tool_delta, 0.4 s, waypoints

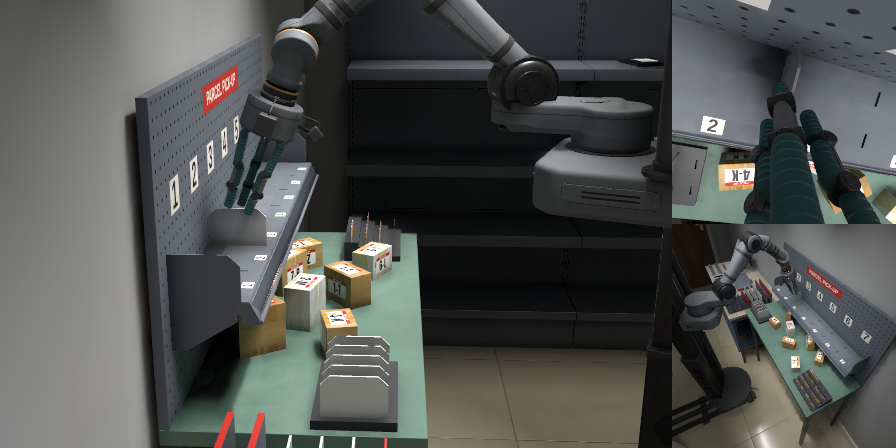R -174 423 1560, -35 93 3, -77 -31 55, 28. Camera 706, 0 29 96, 100 1 0

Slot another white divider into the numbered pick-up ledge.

R506421464497495501500
